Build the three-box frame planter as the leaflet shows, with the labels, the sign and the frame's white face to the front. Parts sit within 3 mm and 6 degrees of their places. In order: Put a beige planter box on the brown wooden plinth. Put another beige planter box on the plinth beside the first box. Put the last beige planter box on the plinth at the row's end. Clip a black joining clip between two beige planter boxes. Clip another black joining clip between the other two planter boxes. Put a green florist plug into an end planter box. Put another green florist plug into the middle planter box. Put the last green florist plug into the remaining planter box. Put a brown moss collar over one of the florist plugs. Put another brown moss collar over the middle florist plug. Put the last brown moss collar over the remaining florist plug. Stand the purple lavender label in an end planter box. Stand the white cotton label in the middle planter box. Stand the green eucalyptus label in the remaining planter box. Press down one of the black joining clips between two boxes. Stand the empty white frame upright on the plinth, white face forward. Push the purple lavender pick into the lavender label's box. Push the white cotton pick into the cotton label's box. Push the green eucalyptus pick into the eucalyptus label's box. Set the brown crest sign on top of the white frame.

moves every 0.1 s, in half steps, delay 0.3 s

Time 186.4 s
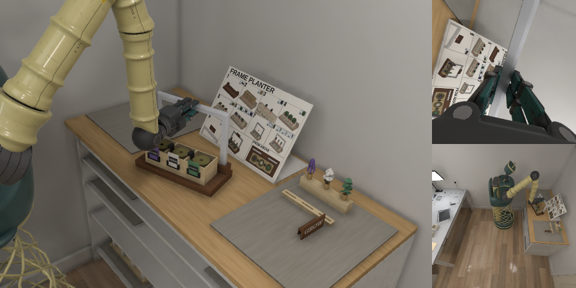C532 R490669578551498586499400498021e448551520

hold
hold
hold
hold
hold
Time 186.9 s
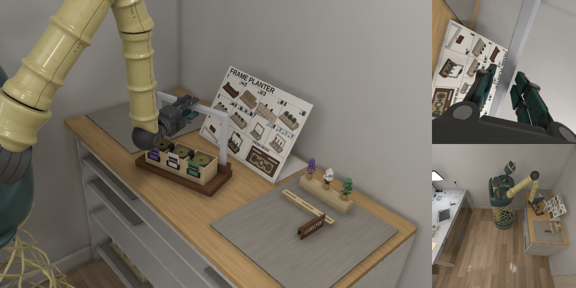C532 R490670578551499586500400499042e448551519

hold
hold
hold
R493498490
R484500473
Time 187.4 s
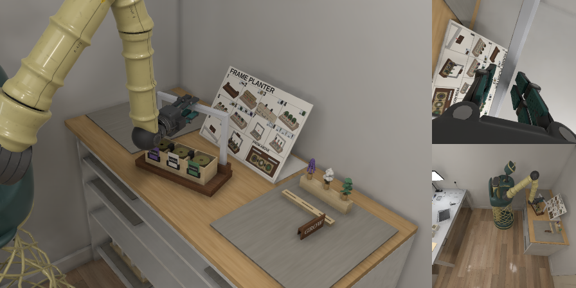C532 R490670578551499586500400499042e448551519

R489502460494500503500
R506504455486502509500
R525508455476504513500
R544510456468504518506
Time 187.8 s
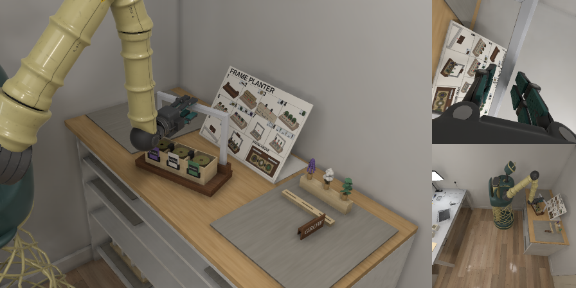C532 R488670575551499586500400499042e448550519

R554510457463504523500e446450449
R556510455460506523500e449454449
R555512453460508523500e455460452
R554510455462508524500e469468449
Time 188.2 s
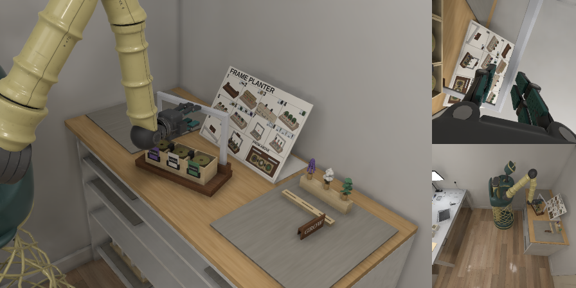C532 R493671565551518584510402515046e441543512

R554510455462506524500e484474439
R552510453462506524500
R547510459468506521500
R534506472476504516500
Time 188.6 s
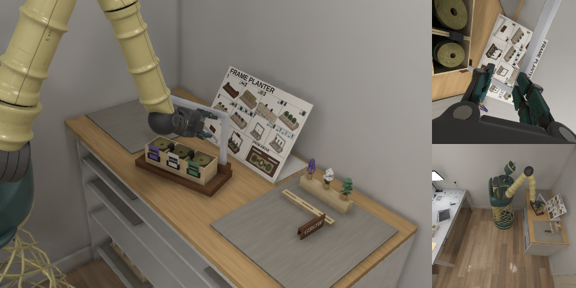C532 R505674555548549572528413541048e433535500

R525504480482504513500e532504428
R523504483483504511500e541510416
R523504483484502510500e559524387
R527506484487502510500e572540368
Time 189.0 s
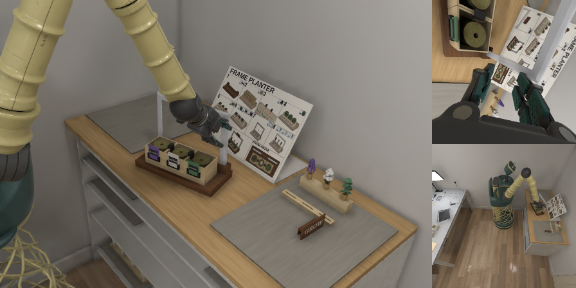C532 R515676546541571557542430558048e437533483

R530504490489502509500e577554371
R528502494490502507500e569558394
R525504497490502507500e555552425
R525504497490504507500
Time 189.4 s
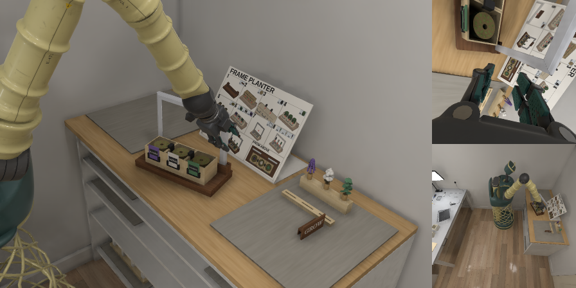C532 R520678542536580547549441564048e448538459

R527504496490504507500e532530476
R535504496489502509500e534530486
R561510498484504513500e555550490
R589514504480508517500e572566507
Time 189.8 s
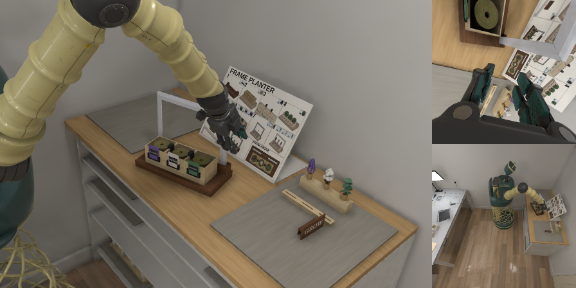C532 R527678541532586540553449567048e461549441

R603518510480508517500e572566532
R603516515482508516500e558550561
R599512520483508514500
R598510524483508511500
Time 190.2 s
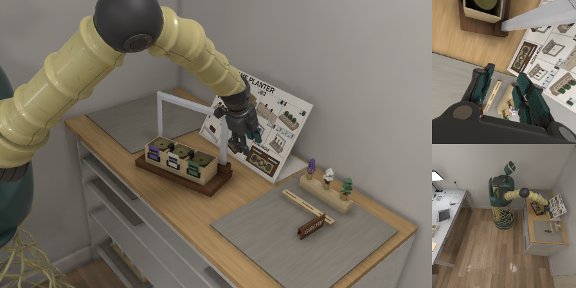C532 R540680540524593529560462570048e473560440

R599514522486508511500
R602514522486508511500
R602516522486508511500
R592518524486508511500
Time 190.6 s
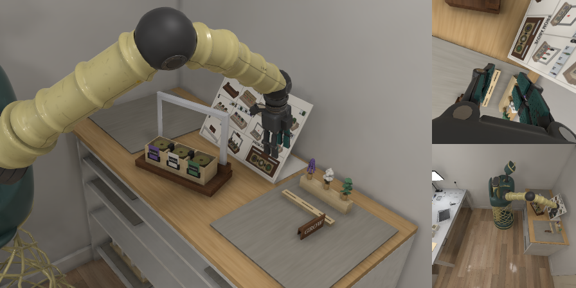C532 R563683543513598515568480571048e486572454

R575530518489508509500
R554542514493506504500
R530542507496502501500
R511530503
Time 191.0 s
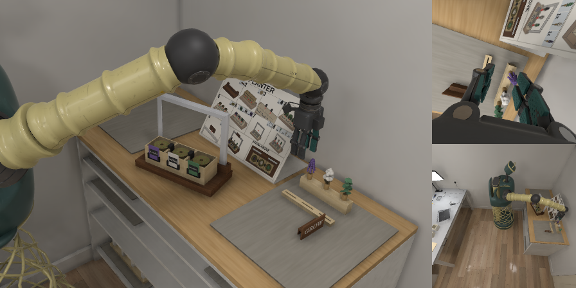C532 R585687547503600504574496568048e496588474

R501512501
hold
hold
hold
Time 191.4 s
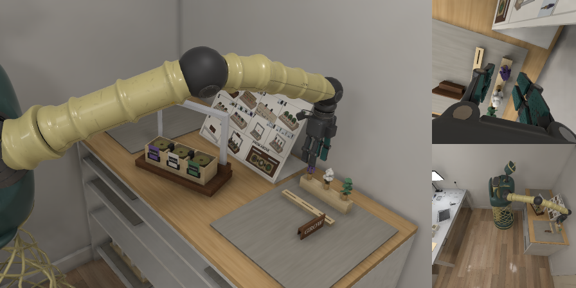C532 R593696549499600500575501566048e501599483

R497514503
R496526507501502499500
R497530506
R497528503
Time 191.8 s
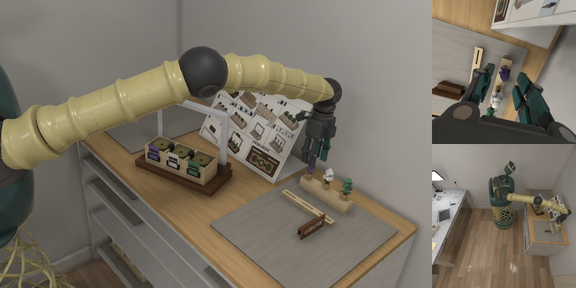C532 R593696549500600500575500566048e501599483

R499526501
R499522501
R499512501
hold
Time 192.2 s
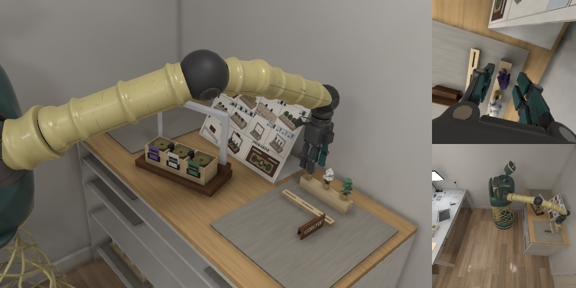C532 R593703550500600500576500565048e501602484

hold
R497498500500500500471
hold
R500498500
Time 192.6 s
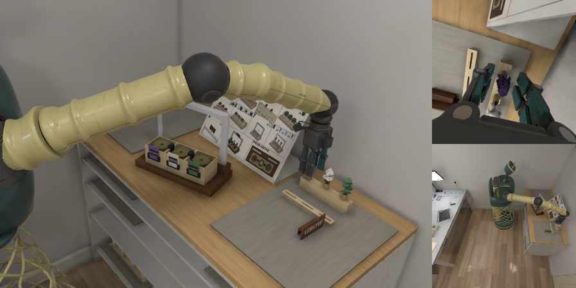C532 R593706550500600500576499565048e502603485

hold
hold
hold
hold
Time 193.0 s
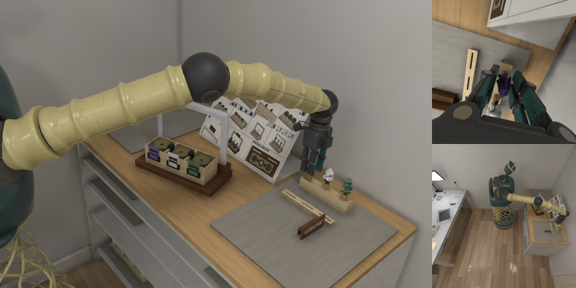C532 R593706550500600500576499565030e502603484

hold
R499480501
R499458501
R496438501e493476487
R490432499
R470440493500498500500
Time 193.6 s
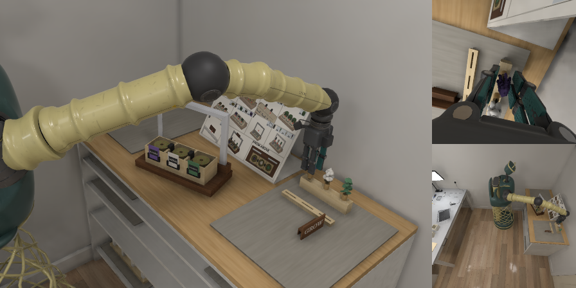C532 R593703550500600500576500565029e502603484

R445452487500496500500
R421466480499494501500
R405476479499494501500
R398486478499494501500
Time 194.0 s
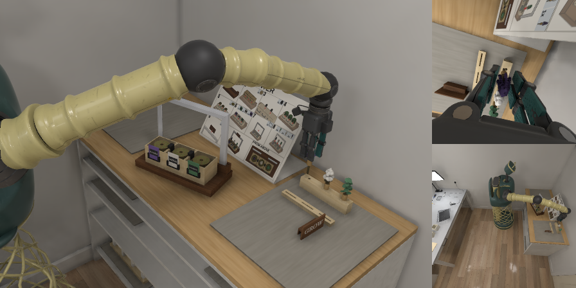C532 R588690549501600501575499566029e499595480

R397488476500492503500
R397488476500492503500
R398488478499494501500e465454451
R397488479499494501500
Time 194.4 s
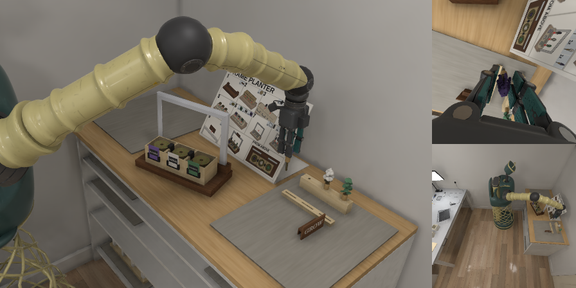C532 R568686545501600500572499570029e491579469

R397490479499494501500
R395488486500494503500
R397488499500492503500
R397490510497492503500
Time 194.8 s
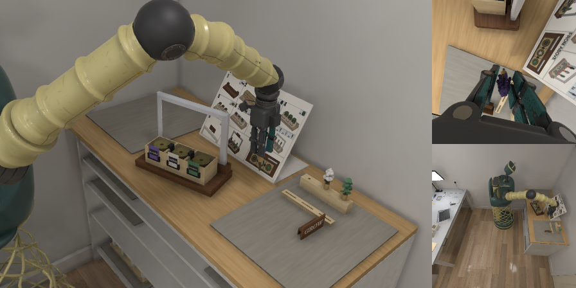C532 R545683540501600501568498573029e483568457

R398490523499492501500
R400488533499494501500
R403488538499494501500e475472523
R405488547500492503500
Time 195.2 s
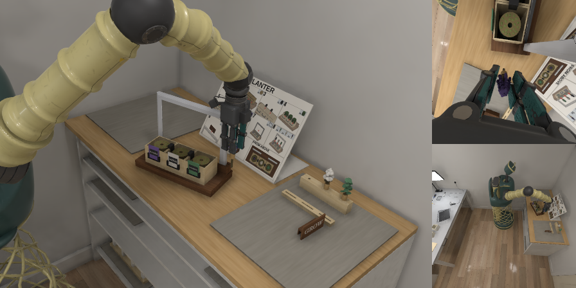C532 R523681541501600501564499577029e474558453

R410490548500492503500
R410490551501494501500
R408490555501494501500
R410490557500494500500
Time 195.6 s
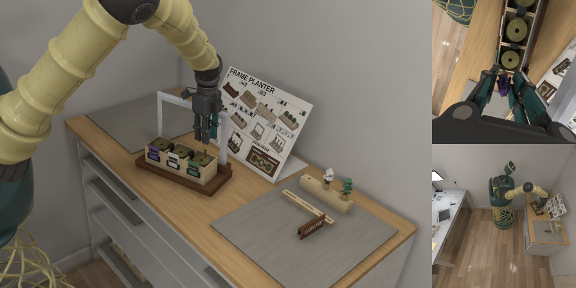C532 R502678550500600500560500580029e467551458

R414490555500494500500
R411492555500492503500
R415496554500492503500
R432512551501494501500
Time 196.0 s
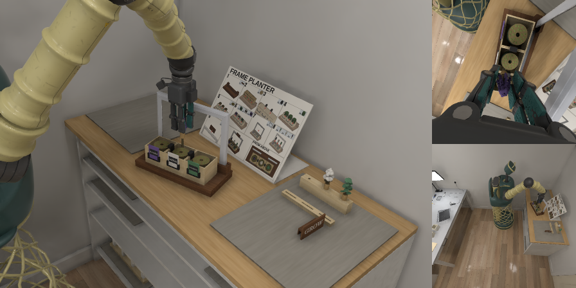C532 R482676562501600500556499583029e460545469

R452528545
R475534531501498501500e506514542
R494530517
R501516507
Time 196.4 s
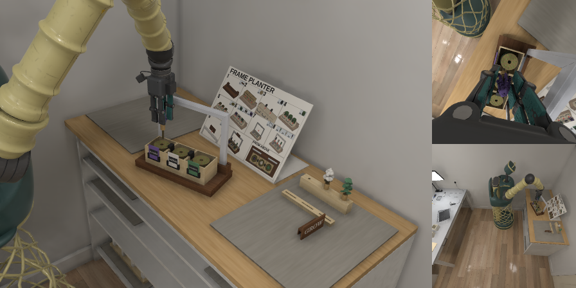C532 R466677574501600500552500586029e454542481

R501504501
hold
hold
hold
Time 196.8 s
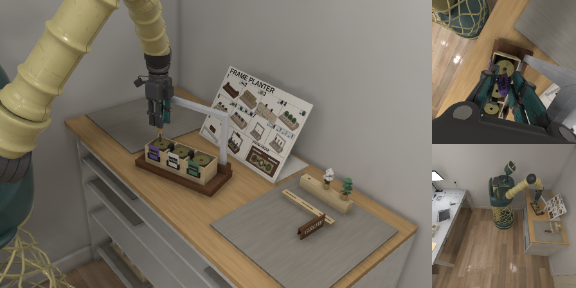C532 R464682577500600500551500586029e455544488

R501504501
R501508501
R504508501499500499500
R506508500500500497500
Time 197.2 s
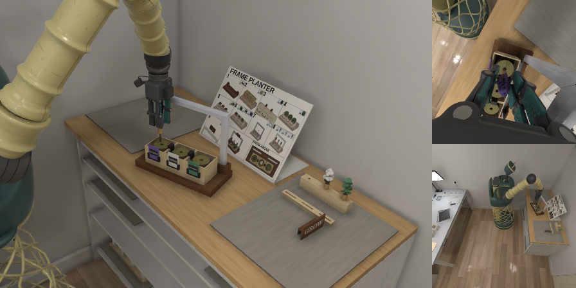C532 R464682577500600501551500586029e455544488

R503508500
R500508500
R499508501
R497508500
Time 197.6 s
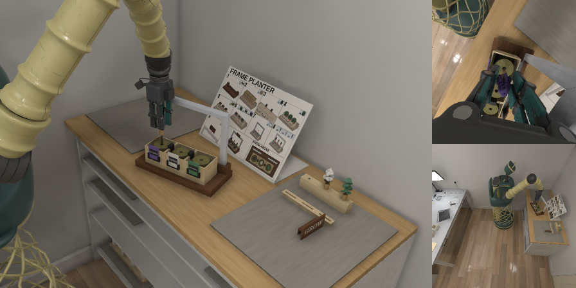C532 R465685577501600500551499586029e455545490

R499506499
R500506500
R500508500
R499510501
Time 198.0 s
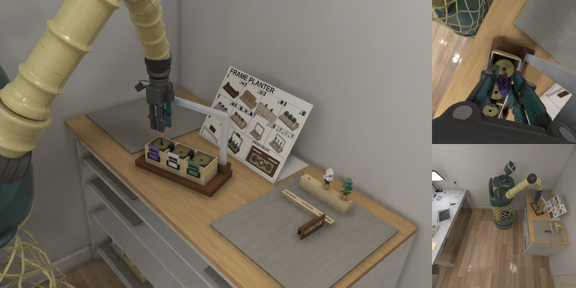C532 R465686577501600500551499586029e455545491

R499508501
R500508500
R500508500
R499510499
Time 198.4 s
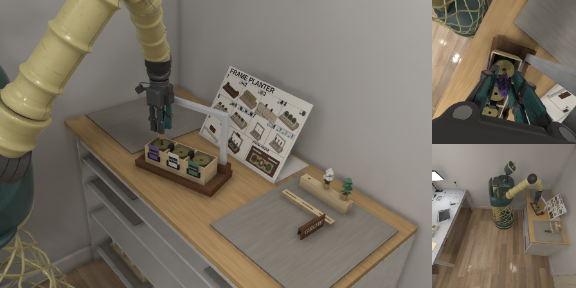C532 R465688577501600500551499586029e456546492

R499510499
R499508499
R499508499
R499508499
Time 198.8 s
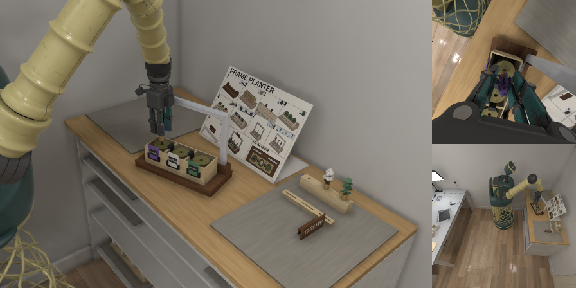C532 R465690577501600500551499586029e456546494

R499508499
R499508499
R499510499
R500510500
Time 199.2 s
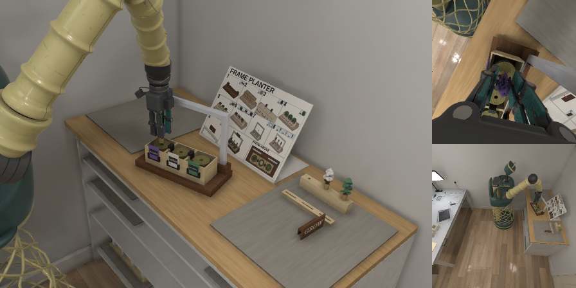C532 R465692577501600500551499586029e456547495

R500510500
R500508500
hold
R500500500
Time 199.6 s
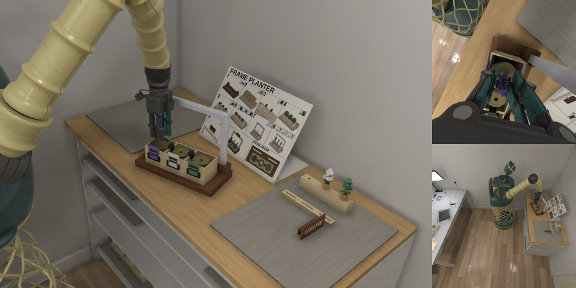C532 R465694577501600500551499586029e457548496

hold
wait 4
R499500501500500500517
hold
hold
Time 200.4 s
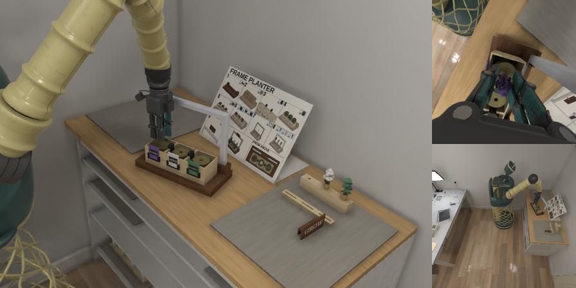C532 R465695576501600500551499586029e457548497

hold
hold
hold
hold
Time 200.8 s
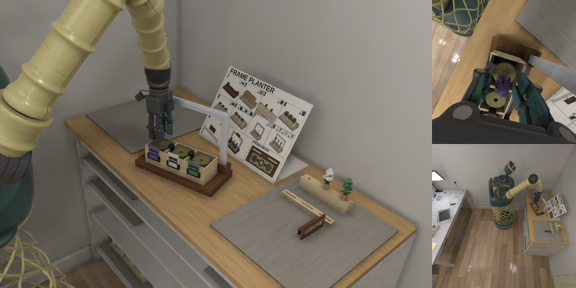C532 R465695577501600500551499586047e457548497

hold
R499490499
R499474499
R500460500
R501454499
R508458494
R518462490
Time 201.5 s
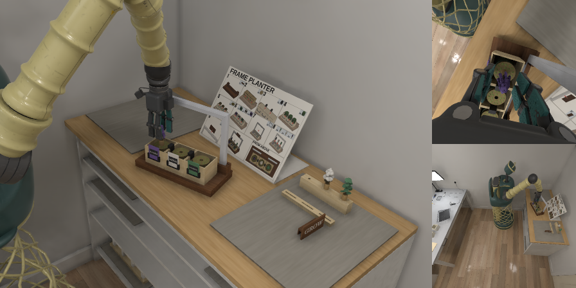C532 R465691576501600500551499586047e456547495

R534472477499502501505
R555482464499504501500
R572492453500506500500
R582500446500506500496
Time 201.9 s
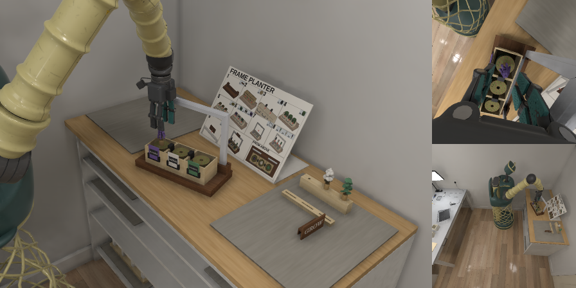C532 R468682575501600501551499586047e455544487

R586504442499506499500
R588506443499506499500
R588506443500508500500e531522446
R589506442499508499500e530524445
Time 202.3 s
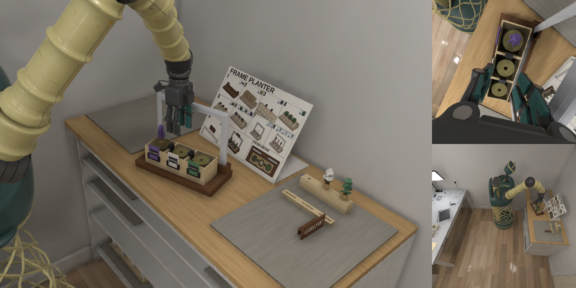C532 R484681563500600500555499584048e461546475

R592504442499506499500e527524450
R589504445499506499500e524524456
R593504452499506499500e525526463
R596506463499506499500
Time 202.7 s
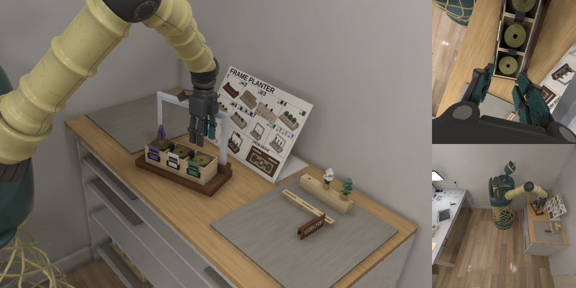C532 R504682550500600500559500581048e467551462

R600506473499506499500
R605506480500506497500
R605506486500508497500
R603504493500508500500
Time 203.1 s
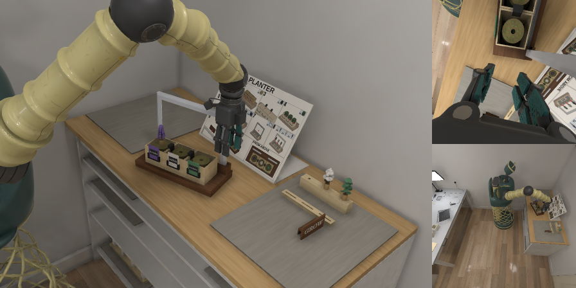C532 R524683540500600500563500578048e474558454

R605504500500506500500
R607506503500506497500
R606506504500506497500
R603504504500506497500
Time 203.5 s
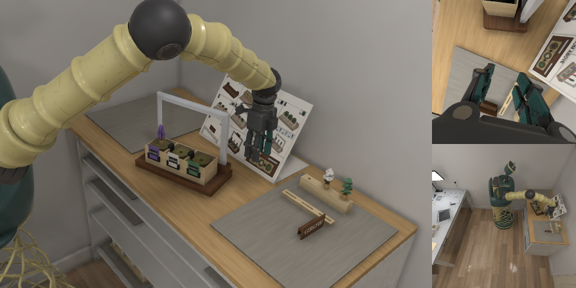C532 R548684536499600500567500574048e481566454

R605504505500506497500e538556535
R606506507501506499500
R605508508501506499500
R605508508500506497500
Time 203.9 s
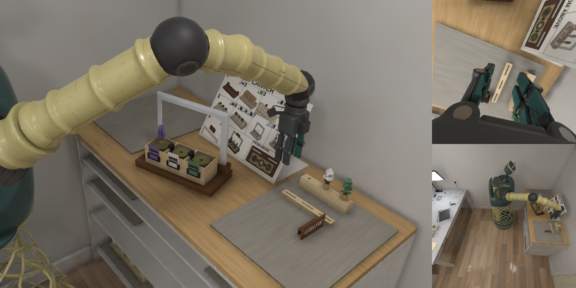C532 R572686536500600500571500571048e490577461

R593514508500506497500
R575530507500504497500
R548540506500502497500
R524538504500502497500
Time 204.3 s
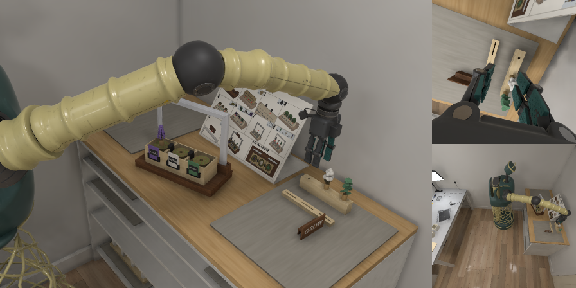C532 R595687536499600500574501567048e499592471

R506524506
hold
hold
R499498501
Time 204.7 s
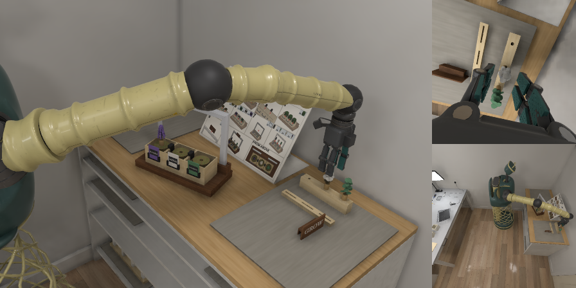C532 R605696536499600500575501566048e503605479

hold
R499506501
R499518501
R499528501
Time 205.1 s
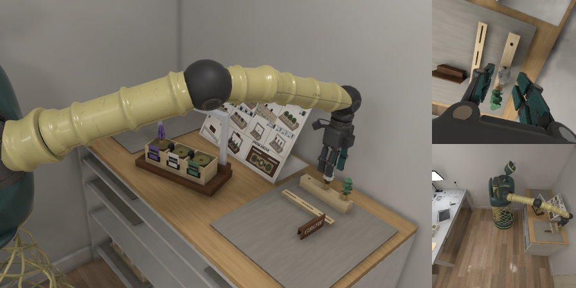C532 R604696536500600500575500566048e503606480

R499532501
R499530501
R499524501501500499500
R499514501
